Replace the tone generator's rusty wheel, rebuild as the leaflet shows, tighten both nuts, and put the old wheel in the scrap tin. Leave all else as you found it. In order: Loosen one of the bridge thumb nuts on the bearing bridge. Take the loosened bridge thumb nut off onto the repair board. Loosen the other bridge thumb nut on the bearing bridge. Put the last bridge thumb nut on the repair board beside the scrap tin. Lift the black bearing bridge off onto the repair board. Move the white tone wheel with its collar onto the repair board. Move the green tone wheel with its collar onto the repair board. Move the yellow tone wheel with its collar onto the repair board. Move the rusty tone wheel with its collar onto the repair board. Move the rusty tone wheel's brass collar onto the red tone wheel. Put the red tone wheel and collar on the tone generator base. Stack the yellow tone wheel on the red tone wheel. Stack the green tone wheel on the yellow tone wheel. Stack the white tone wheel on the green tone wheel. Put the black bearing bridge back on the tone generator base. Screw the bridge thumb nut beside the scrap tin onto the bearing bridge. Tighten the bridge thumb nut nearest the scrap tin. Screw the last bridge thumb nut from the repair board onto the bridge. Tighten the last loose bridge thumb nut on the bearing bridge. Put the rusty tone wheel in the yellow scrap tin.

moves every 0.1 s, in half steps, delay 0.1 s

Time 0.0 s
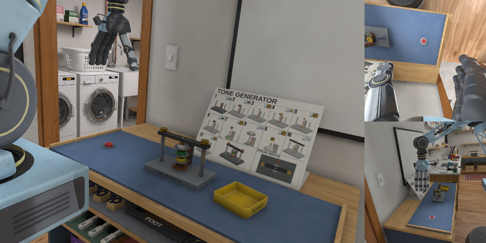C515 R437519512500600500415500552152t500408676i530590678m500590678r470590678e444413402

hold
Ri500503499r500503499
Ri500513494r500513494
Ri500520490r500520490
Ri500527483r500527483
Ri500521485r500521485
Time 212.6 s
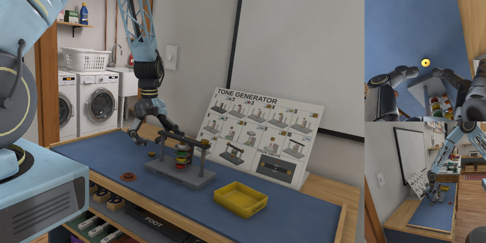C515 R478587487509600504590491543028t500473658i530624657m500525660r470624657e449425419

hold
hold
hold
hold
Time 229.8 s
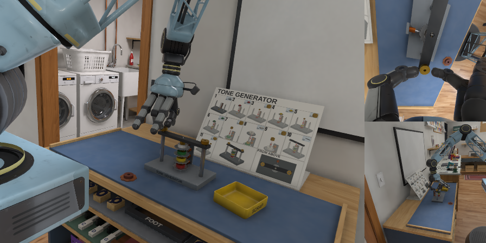C515 R490564468497599488477487404027t500474658i530622659m500524661r470624657e512437378

R496500499500456500500
R500500500500484500500t500504500i500503497m500495500
Rt500498500m500499500
Rt500501499i500502498m500496498r500499501
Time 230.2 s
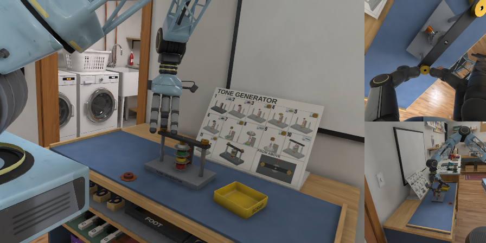C515 R490564468500599487504487401018t500477658i530621660m500519661r470624657e513438378

Rt500504497i500499501m500492495r500495504
Rt500506497i500495504m500489494r500491507
Ri500493506r500492506
R500500500500514500500t500507497i500492506m500488494r500492506
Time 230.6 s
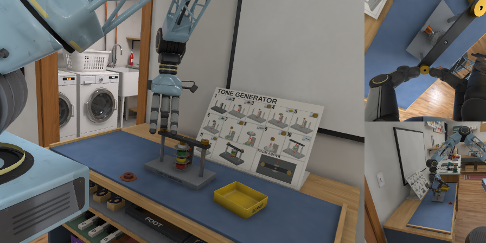C515 R490564467500599487504487401018t500477658i530617663m500519660r470617663e513438378

R500500500500536498500i500493505r500492505
R500500500500562498500i500496503r500492505
R500500500500588500500i500499501r500492505
R500500498502602500500r500492505
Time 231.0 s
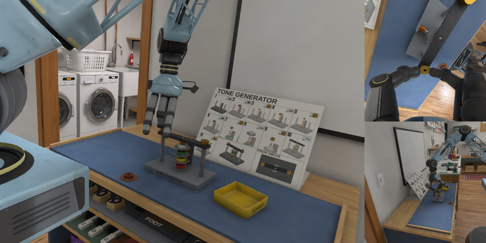C515 R490564467497599488469487406018t500477658i530608671m500519660r470608669e509434379

R500500498502606500500m500487494r500492505
R500500498500606500500r500492504e469470492
R500500498500606500500
R500500498500604500500
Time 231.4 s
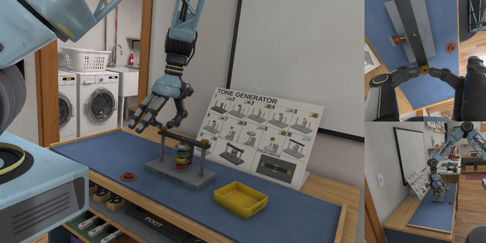C515 R490564468488599494410487458018t500477658i530608670m500519660r470598675e501427377

R500500498500602500500r500497501
R500500498502600500500
R500500498502598500500
R500500498500596500500
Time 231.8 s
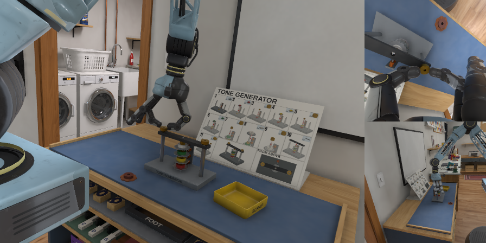C515 R490564468488599505407487533018t500477658i530608670m500518660r470595676e490419377

R500500500500594500500
R500500500500592500500
R500500500500588500500
R500500500500584500500
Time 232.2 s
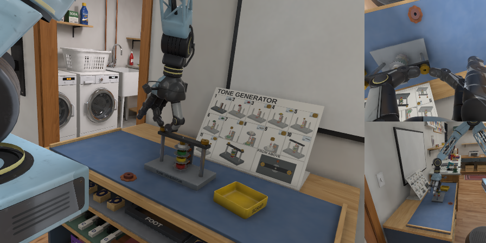C515 R490564468493599512452487587018t500477658i530608670m500519661r470594676e476413380

R500500500500582500500
R500500500500580500500
R500498500500578500500
R500498500500578498500
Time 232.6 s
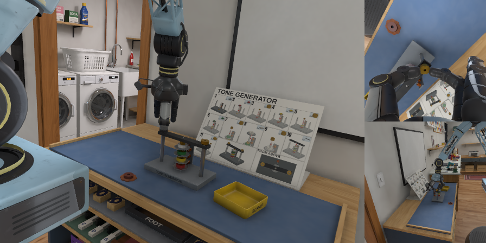C515 R490564468501599513512487598018t500477658i530608670m500518661r470594676e465410384

R500498500500576498500
R500498500500576500500
R500498500500576500500
R500498502500576500500
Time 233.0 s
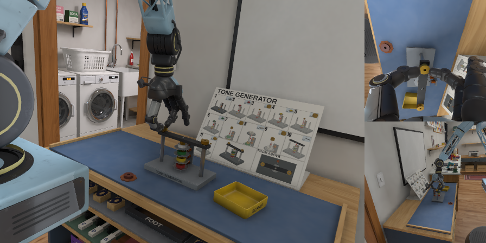C515 R490565468508599510565487575018t500477658i530608670m500518661r470594676e455409389

R500498502500578500500
R500498502500580500500
R500498502500582498500
R500498500500584498500
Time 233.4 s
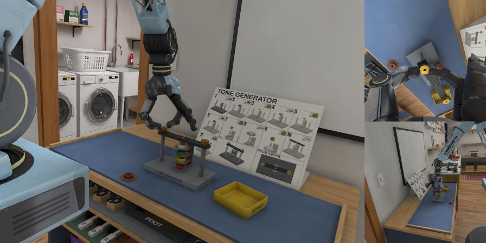C515 R490565467512599503596487524018t500477658i530608670m500518661r470594676e447410395

R500498502500586500500
R501498502500588500500
R501498502500592500500e483512527
R501500502500596500500
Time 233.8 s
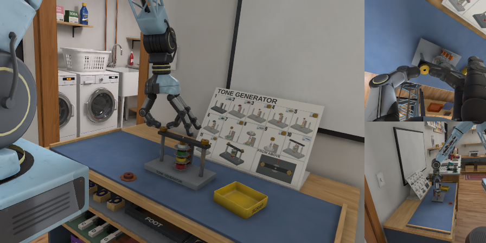C515 R490564467512599495590487459018t500477658i530608670m500518661r470594676e442413402

R502500500500598500500
R502500500500602500500
R502500500500604500500
R502500500500604500500
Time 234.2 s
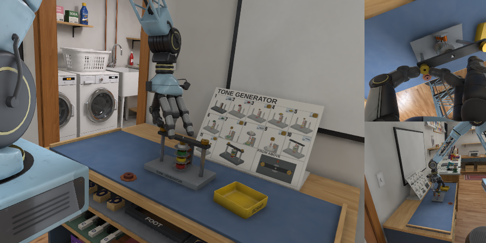C515 R490565467505599488537487408018t500477658i530608670m500518661r470594676e438416408

R502500500500606500500m500487492
R502500500500594500500
R502500500500574500500
R502500500500548500500t500503499m500493496
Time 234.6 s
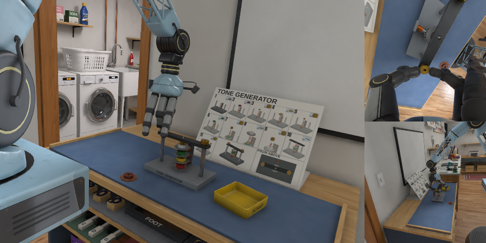C515 R490565467496599488465487407018t500477658i530608670m500518661r470594676e435418412

R502500500500522500500t500499500m500499500
R502500500500506500500m500501500
R500500500t500498500e495502505
Rt500498500m500501499
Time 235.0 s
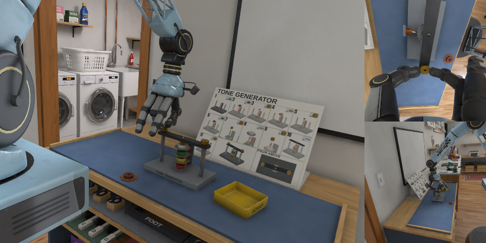C515 R490564467494599489450488414019t500477658i530608670m500519662r470594676e434419413

Rt500498500m500501500
Rt500495500i500502499m500505500r500504498
Rt500497500i500509493m500505499r500515492
Rt500499500i500507495r500520489
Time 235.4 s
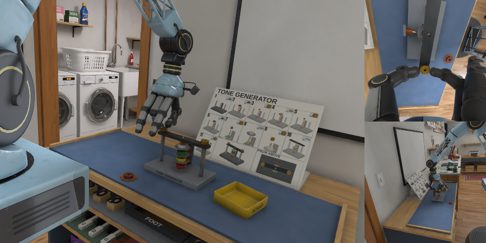C515 R490565467494599489450487414025t500474658i530610669m500522661r470597675e434419413

R500500498500496500500i500506495m500501499r500519488
R500500498500476500500i500512490r500514490
R500498500500452500500r500510492
R500498500498426500500r500507495
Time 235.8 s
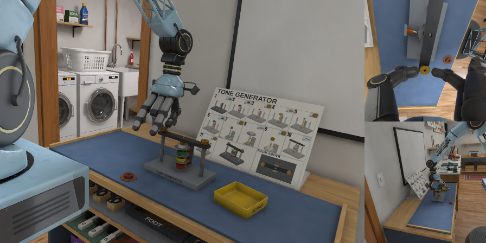C515 R490565467495599488462487408028t500473658i530616664m500524660r470619661e435418412

R500500500498404500500i500505496
R500500502500394500500i500505496r500501499
R498500500500394500500
R498500500500396500500r500502498
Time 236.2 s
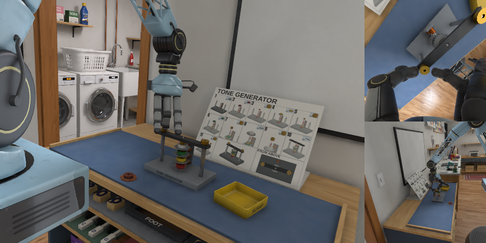C515 R490565467504599488533487406028t500473658i530623659m500524660r470623659e437416408

R498500500500398500500i500502498
R502498500500402500500
R500498498500406500500
R500500500502408500500
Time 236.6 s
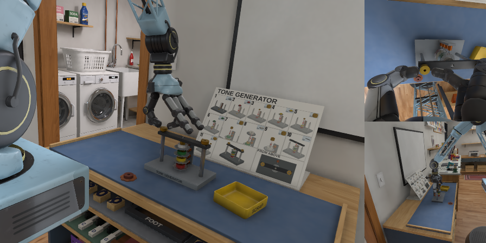C515 R491565468512599494589487456027t500473658i530623659m500524660r470622659e442412401

R498500500502412500500i500503497r500503497
R500500498500414500500
R500500498500416500500
R500500500500420500500
